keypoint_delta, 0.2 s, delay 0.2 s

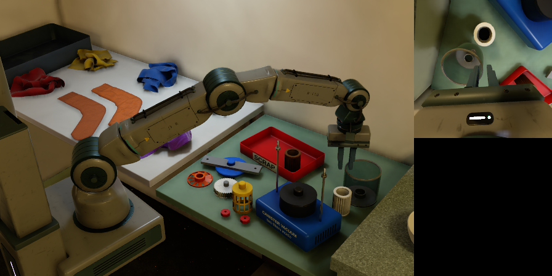R 350 897 1236, 0 100 0, -99 0 14, 18. Base. Camera 1792, -3 54 84, 100 5 0

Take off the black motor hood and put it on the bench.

R456452467517501483483501517 B500500500
